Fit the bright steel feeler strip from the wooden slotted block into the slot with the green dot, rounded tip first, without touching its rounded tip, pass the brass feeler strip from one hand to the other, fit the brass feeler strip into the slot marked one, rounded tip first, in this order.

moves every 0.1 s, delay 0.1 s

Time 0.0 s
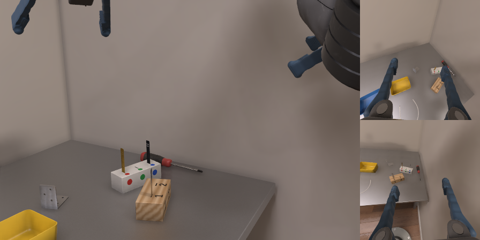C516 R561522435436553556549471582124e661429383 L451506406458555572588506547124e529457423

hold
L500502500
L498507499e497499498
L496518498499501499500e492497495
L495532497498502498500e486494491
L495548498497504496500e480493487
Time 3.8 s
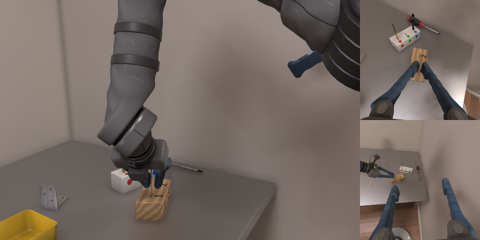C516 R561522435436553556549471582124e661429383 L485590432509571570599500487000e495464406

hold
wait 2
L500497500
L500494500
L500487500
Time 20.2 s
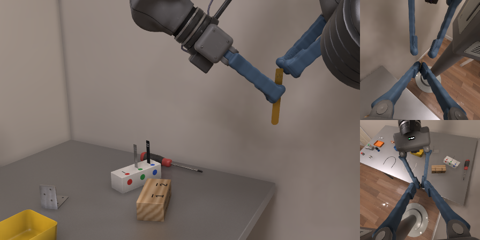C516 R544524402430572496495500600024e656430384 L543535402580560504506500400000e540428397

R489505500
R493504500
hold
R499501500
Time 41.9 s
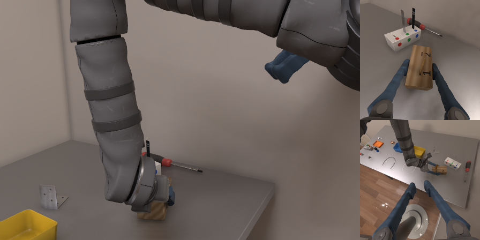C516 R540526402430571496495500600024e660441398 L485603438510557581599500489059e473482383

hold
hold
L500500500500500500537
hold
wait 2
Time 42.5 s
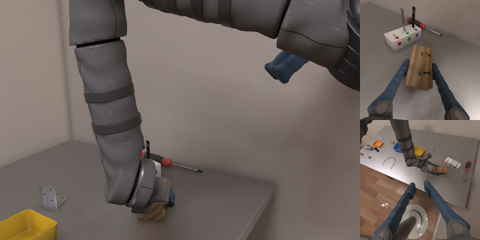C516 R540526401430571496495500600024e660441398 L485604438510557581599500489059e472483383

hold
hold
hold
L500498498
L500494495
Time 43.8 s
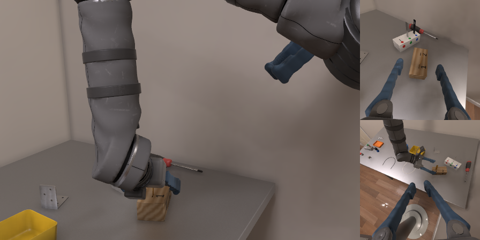C516 R540526401430571496494500600024e660441398 L484588426509558581599500489096e478469385

L498449480e530459510
L498456483e528466509
L499467488
L499477492
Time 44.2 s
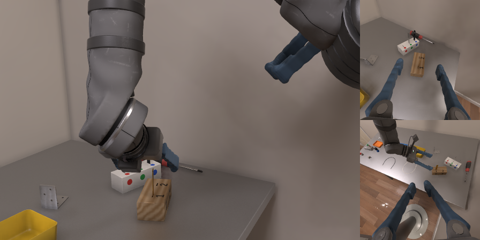C516 R540526402430571496494500600024e660441398 L483572420509558581599500489096e488456387

L500487496
hold
hold
hold
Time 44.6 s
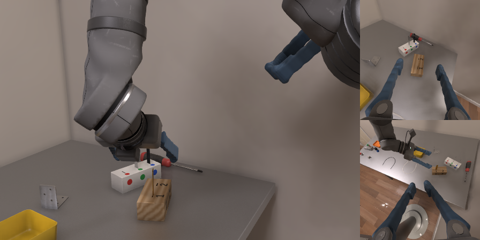C516 R540526401430571496495500600024e660441398 L483568418509557581599500489096e491451387

hold
hold
hold
hold
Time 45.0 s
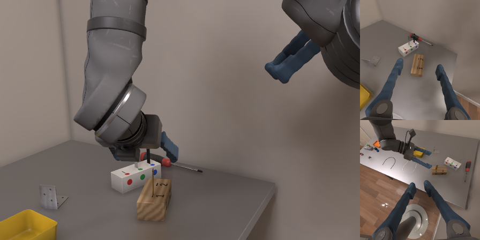C516 R540526401430571496495500600024e660441398 L483568418510557581599500489096e491451387

hold
hold
hold
hold
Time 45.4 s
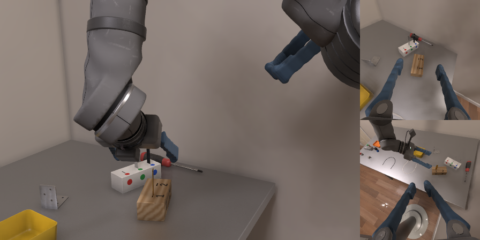C516 R540526401430571496495500600024e660441398 L483568418510557581599500489096e491451387

done
